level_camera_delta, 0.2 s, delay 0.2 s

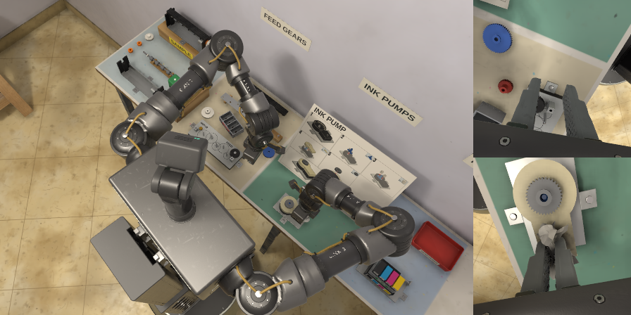R 282 1324 348, 0 100 0, 67 0 75, 8. L 110 1262 543, 0 100 0, -54 0 -84, 27. Base. Camera 1385, 3 92 39, 100 -3 0

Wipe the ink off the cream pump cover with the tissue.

R500503499501500500496 L501501501500500500500 B500500500
